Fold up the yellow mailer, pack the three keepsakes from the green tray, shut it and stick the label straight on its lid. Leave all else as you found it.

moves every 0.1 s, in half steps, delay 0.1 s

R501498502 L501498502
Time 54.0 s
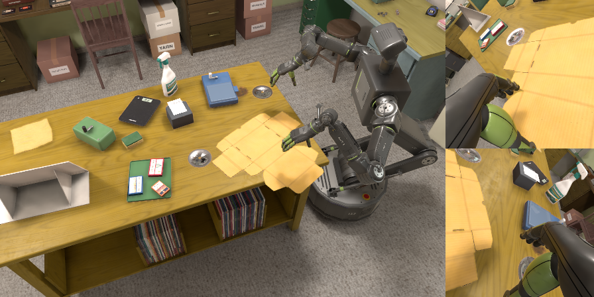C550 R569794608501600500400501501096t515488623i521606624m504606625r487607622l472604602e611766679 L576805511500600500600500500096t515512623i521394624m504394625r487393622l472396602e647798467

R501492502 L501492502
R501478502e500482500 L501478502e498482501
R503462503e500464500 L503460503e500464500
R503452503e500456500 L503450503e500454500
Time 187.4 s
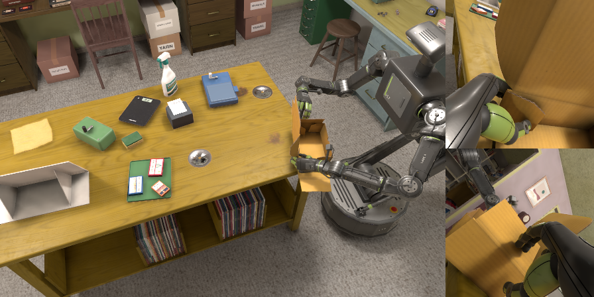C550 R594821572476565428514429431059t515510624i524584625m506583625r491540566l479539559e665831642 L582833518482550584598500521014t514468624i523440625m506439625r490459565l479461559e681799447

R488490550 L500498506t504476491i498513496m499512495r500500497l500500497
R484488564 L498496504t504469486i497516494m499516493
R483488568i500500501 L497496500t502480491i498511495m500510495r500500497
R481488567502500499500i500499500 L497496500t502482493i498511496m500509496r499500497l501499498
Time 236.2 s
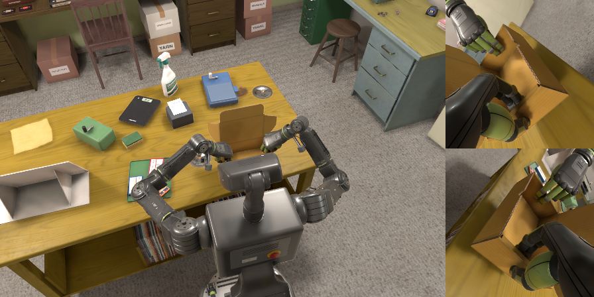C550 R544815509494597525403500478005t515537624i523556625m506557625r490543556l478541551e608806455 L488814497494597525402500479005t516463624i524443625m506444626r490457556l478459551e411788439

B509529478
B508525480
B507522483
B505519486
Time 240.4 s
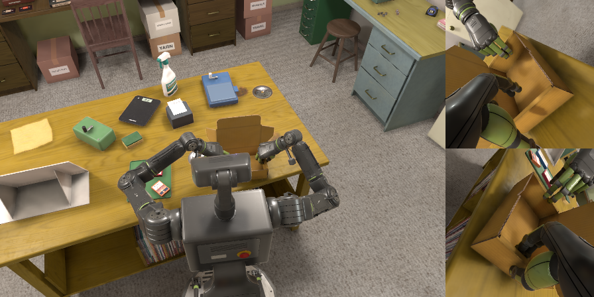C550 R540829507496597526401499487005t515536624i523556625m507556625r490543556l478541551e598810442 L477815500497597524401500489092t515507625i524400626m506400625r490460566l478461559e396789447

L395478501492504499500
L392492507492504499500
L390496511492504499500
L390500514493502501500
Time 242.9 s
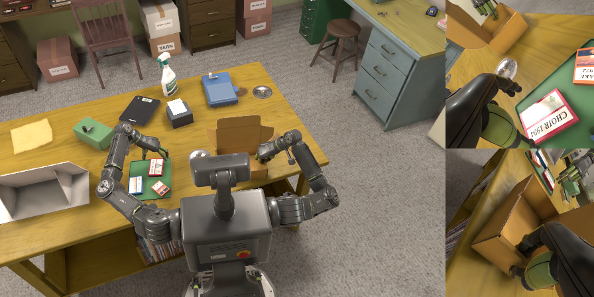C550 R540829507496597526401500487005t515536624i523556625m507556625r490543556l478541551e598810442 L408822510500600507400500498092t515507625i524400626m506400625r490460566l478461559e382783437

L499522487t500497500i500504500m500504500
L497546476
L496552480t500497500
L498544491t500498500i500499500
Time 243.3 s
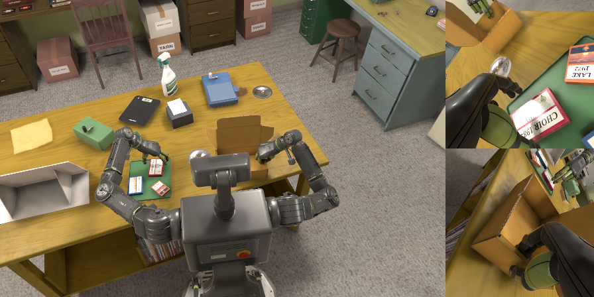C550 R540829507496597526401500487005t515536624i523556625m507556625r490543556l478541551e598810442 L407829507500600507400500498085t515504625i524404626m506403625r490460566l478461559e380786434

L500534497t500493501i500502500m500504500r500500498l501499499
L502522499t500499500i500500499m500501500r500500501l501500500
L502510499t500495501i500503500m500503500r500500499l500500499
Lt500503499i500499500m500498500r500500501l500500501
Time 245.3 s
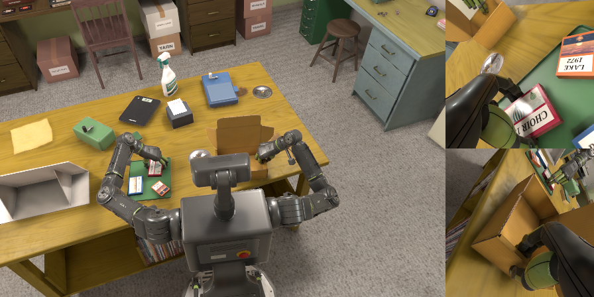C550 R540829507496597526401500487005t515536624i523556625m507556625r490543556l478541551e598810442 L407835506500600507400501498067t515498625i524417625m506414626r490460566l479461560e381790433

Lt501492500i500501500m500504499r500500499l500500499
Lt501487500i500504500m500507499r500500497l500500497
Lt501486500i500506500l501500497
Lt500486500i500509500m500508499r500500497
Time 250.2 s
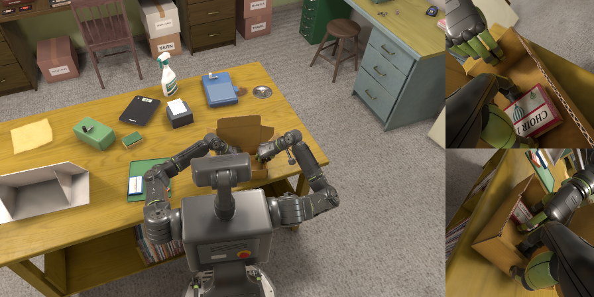C550 R540829507496597526401499487005t515536624i523556625m506556625r490543556l478541551e598810442 L505836506499600507401500489063t515495624i524418626m506417625r490457556l478458551e422794458

L497498497t500492500i500504500m500503500
Lt500501500i500501500m500501500
L499498498t500502500i500498500m500498500
Lt500504500i500496500m500496500
Lt500505500i500490500m500490500r500501502l500501502
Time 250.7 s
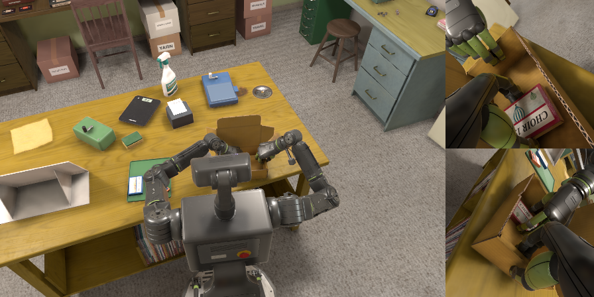C550 R540829507496597526401500487005t515536624i523556625m506556625r490543556l478541551e598810442 L505836506499600507401500488067t515498624i524416626m506416625r490457556l478458551e422794458

Lt500503500i500492500m500492500r500500504l500501504
Lt500499500r500501504l500501503
Lt500497500m500499500r500503504l501501505
Lr500502504
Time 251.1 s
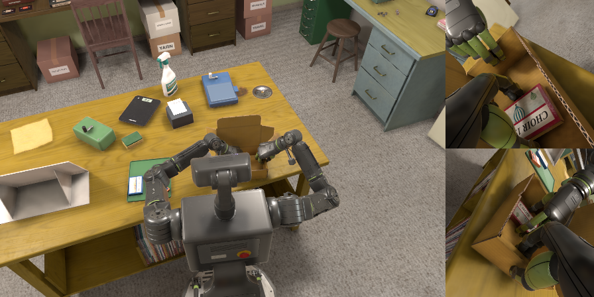C550 R540829507496597526401499487005t515536624i523556625m506556625r490543556l478541551e598810442 L505836506499600507401500489077t515500624i524408626m506408625r490458560l478460555e422794458

Lr500500503l501501504
Lr500499503l500500502
Lr500500502
Rm500493496 Ll500500501
L499478498t500504500i500496500m500496500r500501501
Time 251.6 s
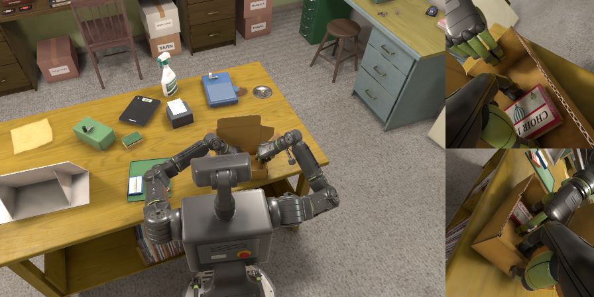C550 R540829507496597526401499487005t515536624i523556625m506556625r490543556l478541551e598810442 L505836506499600507401500489076t515499624i524408626m506408625r490459564l478461559e422794458

L499440498r500501501
L493412495
L486404491
L463418485
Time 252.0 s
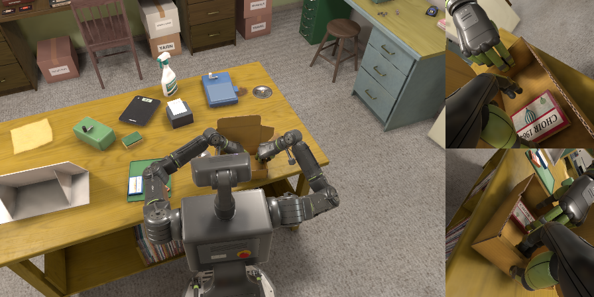C550 R540829507496597526401499487005t515536624i523556625m507556625r490543556l478541551e598810442 L504825506499600507401500489083t515503624i524404626m506404625r490460566l478461560e421790459

L431440475
L404460472500498500500
L396476472e413492464
L391486473
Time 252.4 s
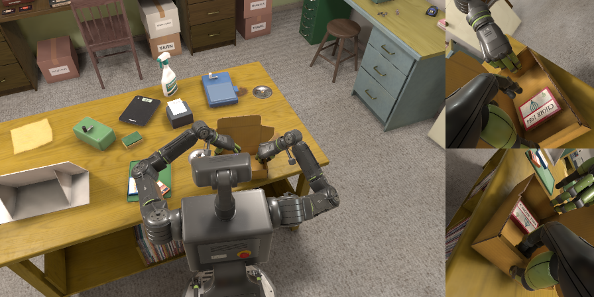C550 R540829507496597526401499487005t515536624i523556625m507556625r490543556l478541551e598810442 L491811502499600508401500488084t515503624i524404626m506404625r490460566l478461560e409785457

L393490474
L394494476
L392496477497498500500
L391498478
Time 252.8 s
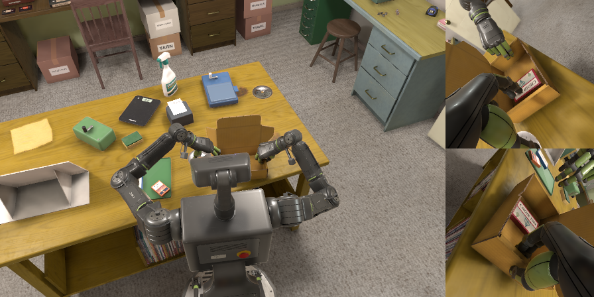C550 R540829507496597526401499487005t515536624i523556625m507556625r490543556l478541551e598810442 L468809496499600508401500488084t515503624i524404626m506404625r490460566l478461560e391784446

L392502477
L394502479
L392504480e448486434
L389506480
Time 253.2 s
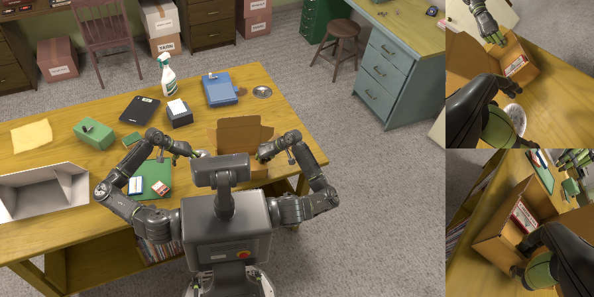C550 R540829507496597526401500487005t515536624i523556625m507556625r490543556l478541551e598810442 L445809491500600507401500487084t515503624i524404626m506404625r490460566l478461560e378784431

L392508480
L395510480500498500500
L395512480
L394514481
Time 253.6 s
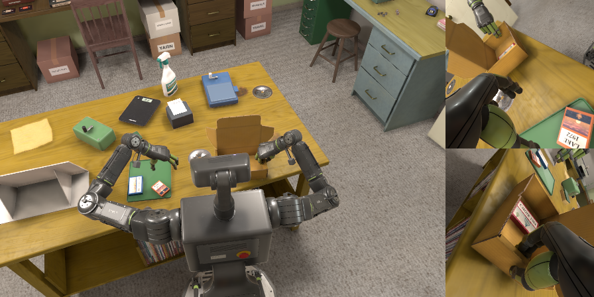C550 R540829507496597526401500487005t515536624i523556625m507556625r490543556l478541551e598810442 L418812485500600507401501486084t515503624i524404626m506404625r490460566l478461560e367780413

L394518481
L398524480500498503500
L402532482e488484468
L420536485e493492480
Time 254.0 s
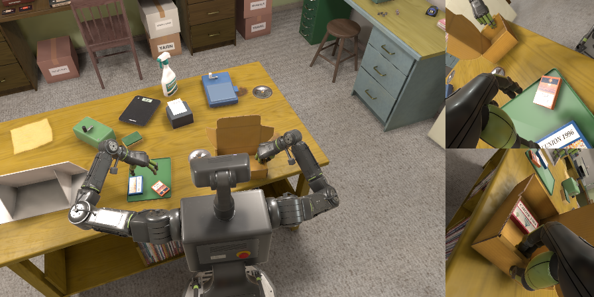C550 R540829507496597526401500487005t515536624i523556625m507556625r490543556l478541551e598810442 L398816481500600507401501486084t515503624i524404626m506404625r490460566l478461560e365779406

L452534491e498502491
L480524496
hold
hold
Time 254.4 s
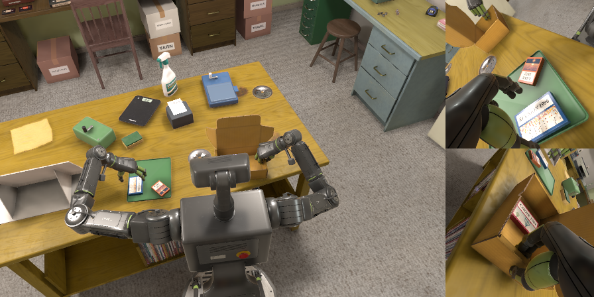C550 R540829507496597526401500487005t515536624i523556625m507556625r490543556l478541551e598811442 L386823479499600507401500485084t515503624i524404626m506404625r490460566l478461560e364778403

hold
hold
hold
L504498499
hold
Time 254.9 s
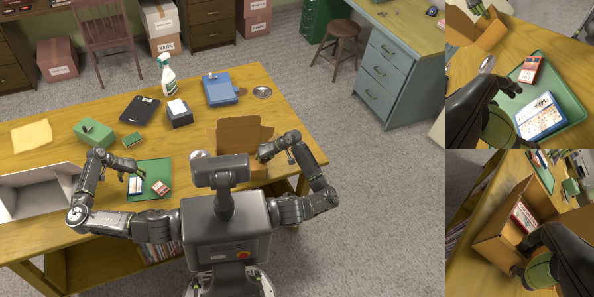C550 R540829507496597526401500487005t515536624i523556625m507556625r490543556l478541551e598811442 L386823479499600507401500485084t515503624i524404626m506404625r490460566l478461560e364778403

hold
hold
L503524500t500499500i500501500
L503550500
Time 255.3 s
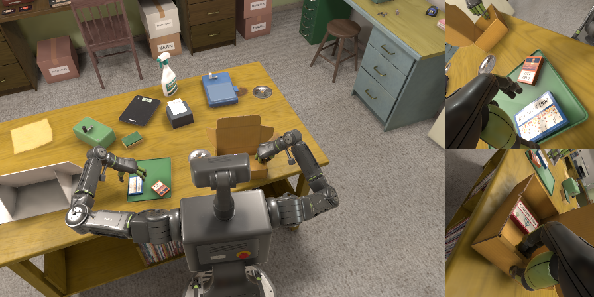C550 R540829507496597526401500487005t515536624i523556625m507556625r490543556l478541551e598811442 L386824480499600507401500485084t515503624i524404626m506404625r490460566l478461560e364778403

L502552499
L502538499
L502522499
L502510499
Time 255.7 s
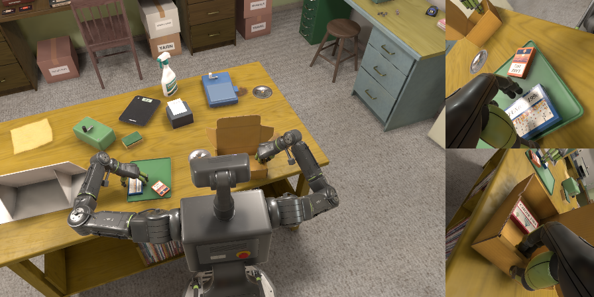C550 R540829507496597526401500487005t515536624i523556625m507556625r490543556l478541551e598811442 L386834480499600507401500485082t515502624i524405626m506404625r490460566l478461560e365781403

L502502499
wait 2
Lt500495500i500504500m500505500
hold
Lt500495500m500505500
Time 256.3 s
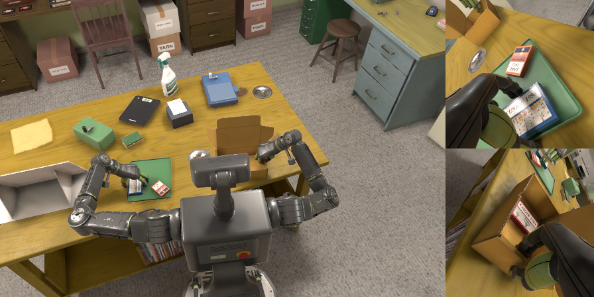C550 R540829507496597526401500487005t515536624i523556625m507556625r490543556l478541551e598811442 L386835480499600507401500485078t515499624i524407626m506406625r490460566l478461560e365782403

Lt500495500i500504500m500505500
Lt500495500m500505500
Lt499500500i500504500m500505500
Lt500501500i500504500m500505500
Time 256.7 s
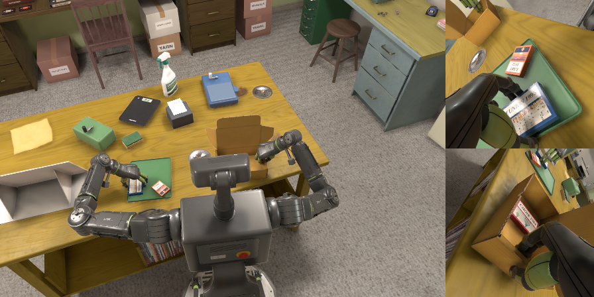C550 R540829507496597526401500487005t515536624i523556625m507556625r490543556l478541551e598811442 L386835480499600507401500485068t515495624i524411626m506412625r490460566l478461560e365782403

Li500504500m500505500
Li500504500m500499500
Li500504500
Li500504500
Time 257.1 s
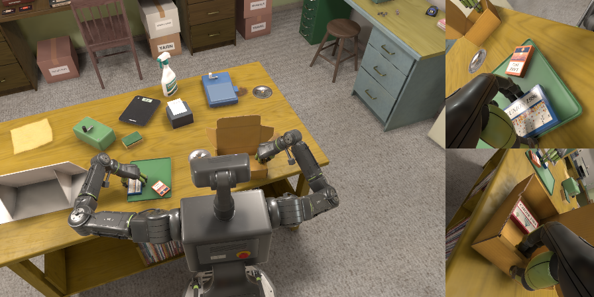C550 R540829507496597526401500487005t515536624i523556625m507556625r490543556l478541551e598811442 L386835480499600507401500485066t515496624i524416626m506415626r490460566l478461560e365782403

Lt500499500i500499500m500501500
Lt500493500i499502499m500504499l501500499
Lt500487500i499504499m500506499r500500497l501500497
Lt500490501i500504500
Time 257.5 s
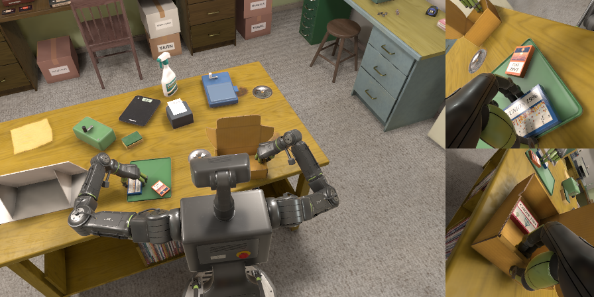C550 R540829507496597526401500487005t515536624i523556625m507556625r490543556l478541551e598811442 L386835480499600507401500485064t515495624i524417625m506416625r490460566l479461559e365782403

Lt501489500i500506500m500505500r500500497
Lt501488500i500507500m500506500r500500497l500500498
Lt501487499l500500498
Lt501486499i499508500m500507499r500500497l500500498
Lt501485499r500499497l501499498
Rt502512496m499494498
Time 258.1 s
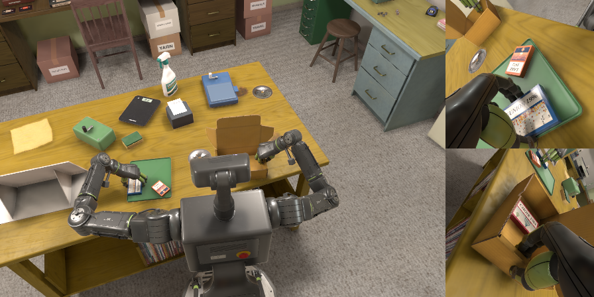C550 R540829507496597526401500487005t515536624i523556625m507556625r490543556l478541551e598811442 L386835480499600507401500485061t515493624i524417626m507417625r490460560l479461555e365782403

Lt501484499r500499498l500499498
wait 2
L502480499r499499499l500499498
L502462499
L502464499
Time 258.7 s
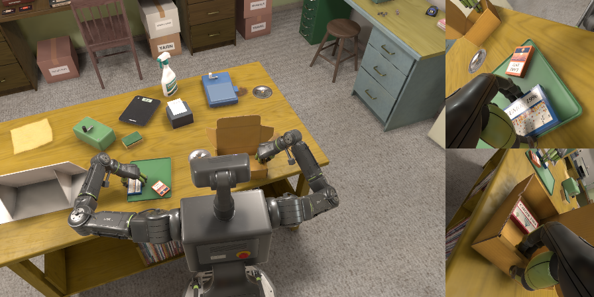C550 R540829507496597526401500487005t515536624i523556625m506556625r490543556l478541551e598811442 L386834480499600507401500485061t515493624i524417626m507417625r490459558l478459552e365782403

L503478497t501485499r500499499
L502488499
hold
hold
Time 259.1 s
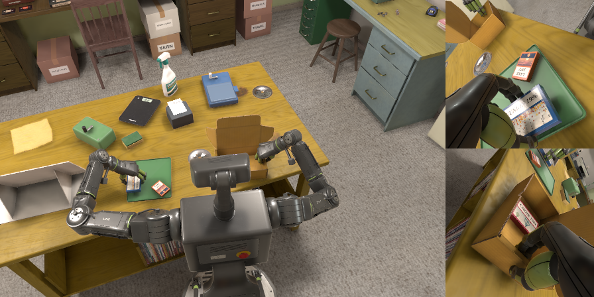C550 R540829507496597526401500487005t515536624i523556625m506556625r490543556l478541551e598811442 L386829480499600507401500485061t515493624i524417626m507417625r490458556l478458551e364780403

L521464503
L545432506
L567428510
L584446514
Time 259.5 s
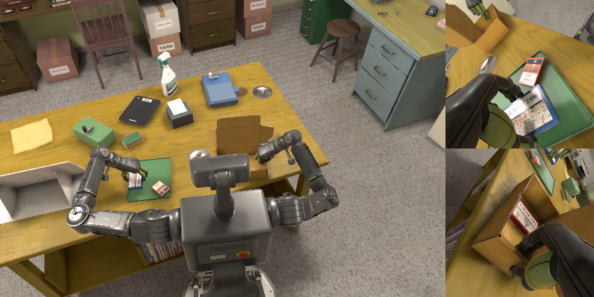C550 R540829507496597526401500487005t515536624i523556625m506556625r490543556l478541551e598810442 L391822481499600507401500485061t515493624i524417626m507417625r490458556l478458551e364779404

R502500499 L594458516500502500500e512502538
L597466517e515502545
L598472518e519504550
L599478517
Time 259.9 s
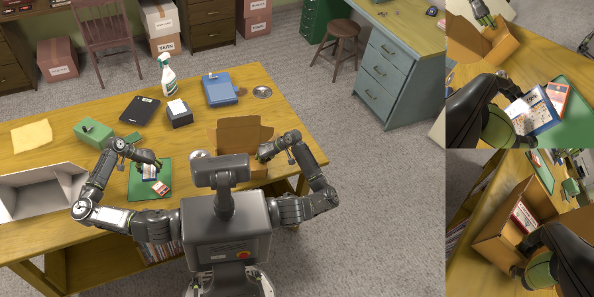C550 R540829507496597526401500487005t515536624i523556625m506556625r490543556l478541551e598810442 L412812485498600507401499486061t515493624i524417626m507417625r490458556l478458551e368780415

L598480518
Rt500512496m500494497 L599482517
L599486517500502497500
L598488518
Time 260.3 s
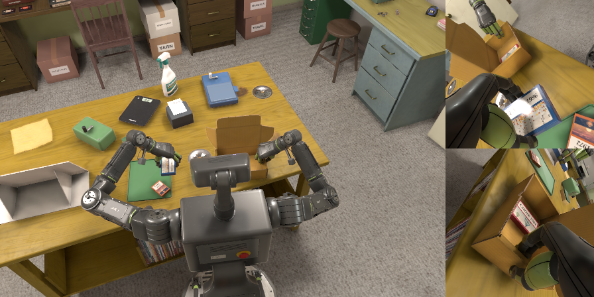C550 R540829507496597526401500487005t515536624i523556625m506556625r490543556l478541551e598810442 L431809489498600507401499486061t515493624i524417626m507417625r490458556l478458551e373781424

L598490518
L599490517
L599492517
L599494517501502502500e560494559
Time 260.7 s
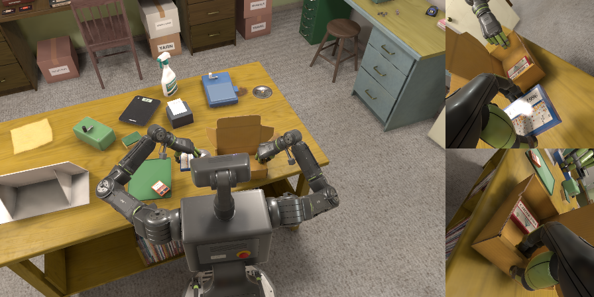C550 R540829507496597526401500487005t515536624i523556625m506556625r490543556l478541551e598810442 L453807494499600507401500487061t515493624i524417626m507417625r490458556l478458551e383783438

L596496519e561490555
L599496520
L598498518
L598502518
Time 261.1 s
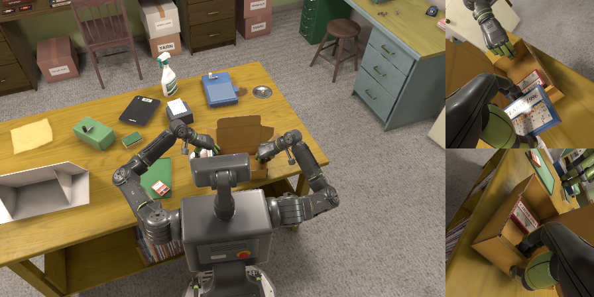C550 R540829507496597526401500487005t515537624i523556625m506556625r490543556l478541551e598810442 L477807500498600507401499488061t515493624i524417626m507417625r490458556l478458551e401782453

L596506519
L594514519502502499500
L580534515
L563554514
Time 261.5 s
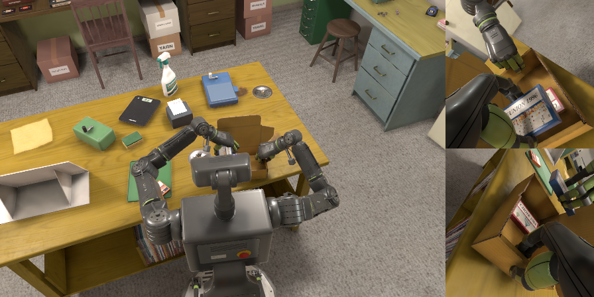C550 R540829507496597526401500487005t515537624i523556625m506556625r490543556l478541551e598810442 L498810505499600507401499489061t515493624i524417626m507417625r490458556l478458551e418783461

L532566506
L508570501
L496562498
L496548498e498520491
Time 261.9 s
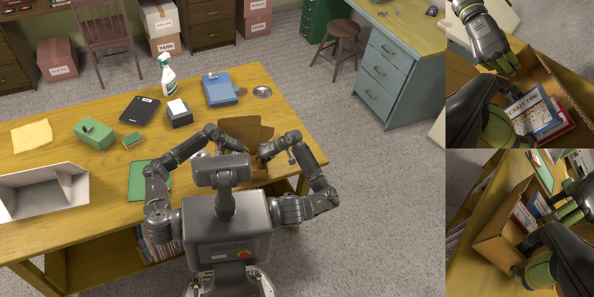C550 R540829507496597526401500487005t515536624i523556625m506556625r490543556l478541551e598810442 L505823506499600507401500489061t515493624i524417626m507417625r490458556l478458551e422789460

L497532497e499510496
L499516498
L499506498
hold
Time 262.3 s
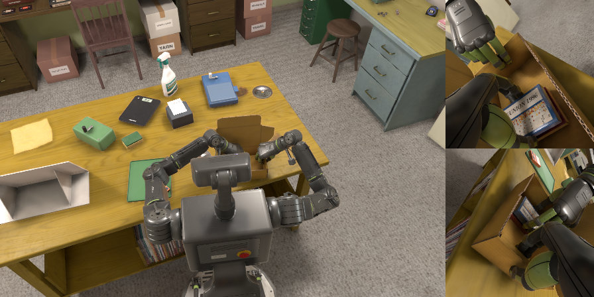C550 R540829507496597526401500487005t515536624i523556625m506556625r490543556l478541551e598810442 L505831506499600507401500488061t515493624i524417626m507417625r490458556l478458551e422792459

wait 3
L497498497
L495498497
hold
hold
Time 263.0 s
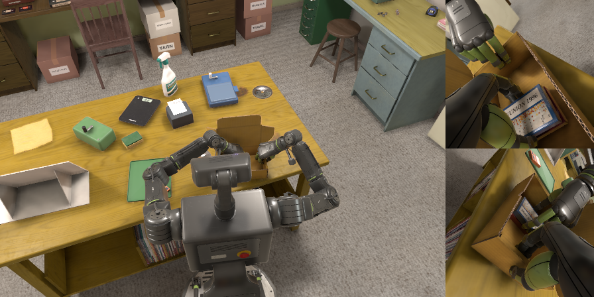C550 R540829507496597526401500487005t515536624i523556625m506556625r490543556l478541551e598810442 L504831506499600507401500488061t515493624i524417626m507417625r490458556l478458551e421792458

hold
Lt500493500i500504500m500504500
Lt500501500i500501500m500501500
Lt500502500i500498500m500498500
Lt500504500i500496500m500496500
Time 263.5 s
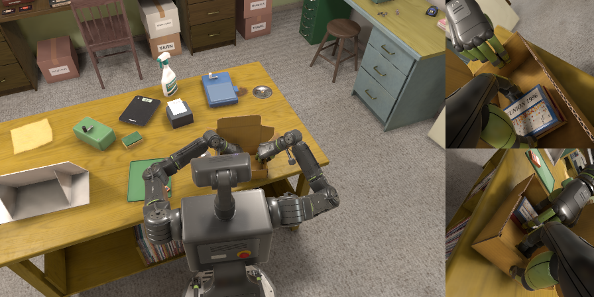C550 R540829507496597526401500487005t515536624i523556625m506556625r490543556l478541551e598810442 L504831506499600507401500488062t515494624i524417626m507416626r490458556l478458551e421792458

Lt500506500i500491500m500491500r500501502l500501501
Lt500505500r500503503l501503503
Lt500502500r500501506l501502505
Lt500499500
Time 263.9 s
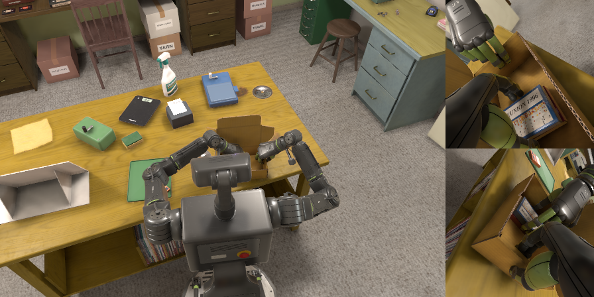C550 R540829507496597526401500487005t515536624i523556625m506556625r490543556l478541551e598810442 L504831506499600507401500488077t515500624i524408626m507408626r490460559l479460553e421792458

Lr500501503l500500502
Lr500500502l500500502
Lr500500502
Lr500500502l500500502
L499498498r500500502l500500502
L499478498r500500502
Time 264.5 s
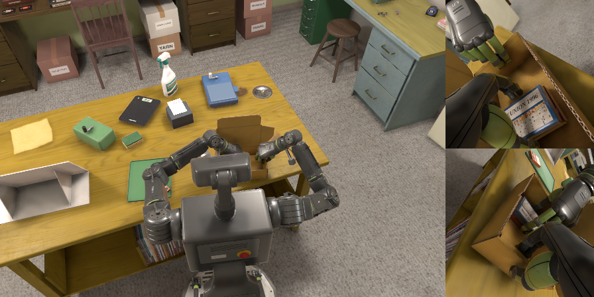C550 R540829507496597526401500487005t515536624i523556625m506556625r490543556l478541551e598810442 L504831506499600507401500488076t515499624i524408626m507407626r490460564l478461557e421792458

L499440498l501500502
L486416493500496500500
L463416482500488500500
L435432471500480500500
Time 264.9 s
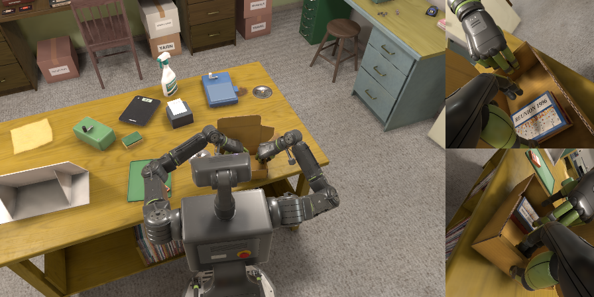C550 R540829507496597526401499487005t515537624i523556625m506556625r490543556l478541551e598810442 L503821506499600507401500487076t515499624i524408626m507407626r490460566l479461560e420787460

L413456467500478500500
L400476465499478498500
L396488463499478498500e404496448
L396494463498476501500
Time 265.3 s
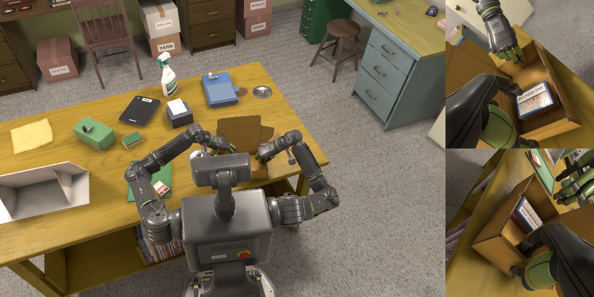C550 R540829507496597526401499487005t515536624i523556625m506556625r490543556l478541551e598810442 L486810499498600507404500472076t515499624i524408626m507407626r490460566l479461560e403785453

L398498465498476501500
Rt502512496 L398502465499478498500
L396504466500478500500
L395508467498478501500
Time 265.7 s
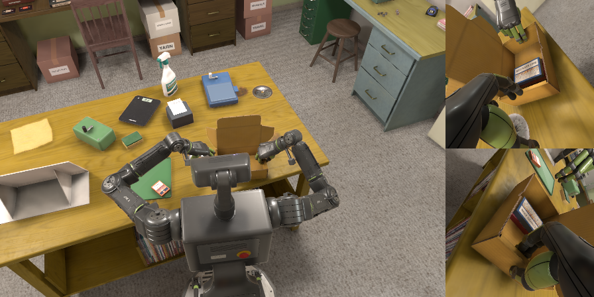C550 R540829507496597526401499487005t515536624i523556625m506556625r490543556l478541551e598810442 L464810491497600507411501455076t515499624i524408626m507407626r490460566l479461560e383784438

L397510467498478501500
L397514467498478501500
L397518467500478500500
L400524468500478500500
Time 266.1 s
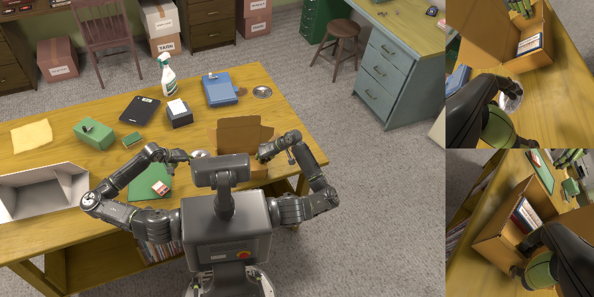C550 R540829507496597526401500487005t515536624i523556625m506556625r490543556l478541551e598810442 L438813482496600506421500439076t515499624i524408626m507407626r490460566l479461560e367780412

L403532468500476500500
L418538473500478500500
L440544480500482500500
L467534489498490501500
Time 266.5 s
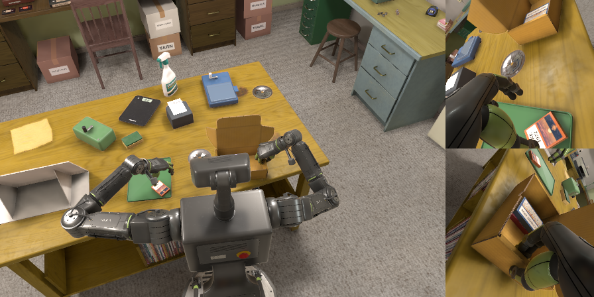C550 R540829507496597526401500487005t515536624i523556625m506556625r490543556l478541551e598810442 L420820476495600505431501427076t515499624i524408626m507407626r490460566l479461560e362774396

L486516496498496501500
hold
hold
hold
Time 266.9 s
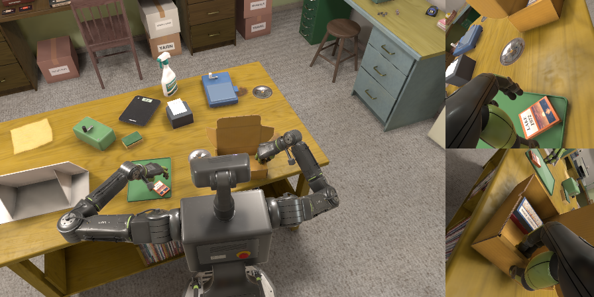C550 R540829507496597526401500487005t515536624i523556625m506556625r490543556l478541551e598810442 L416825475495600504435500424076t515499624i524408626m507407626r490460566l479461560e362773392

hold
hold
L504498502
hold
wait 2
